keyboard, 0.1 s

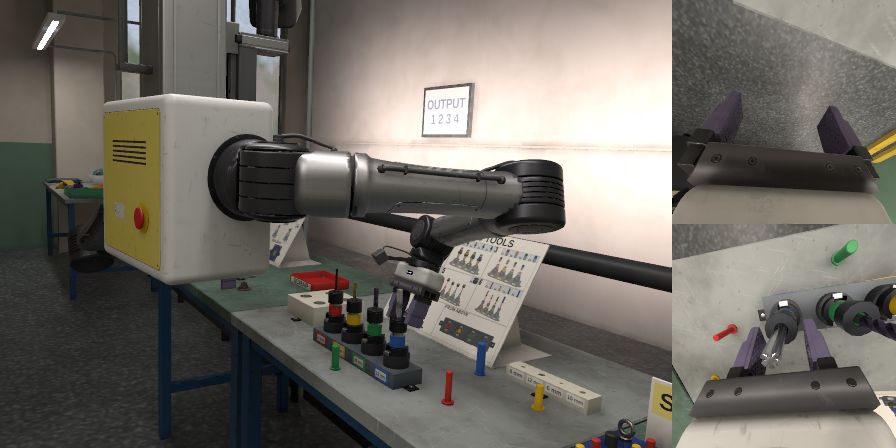R 151 329 1112, -32 93 -21, -54 1 84, 46. L -285 339 1414, 0 100 0, 62 0 -79, 94. Base. Camera 458, 0 13 99, 100 -4 0

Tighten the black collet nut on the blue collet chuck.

R> a2 w2 q11 x23
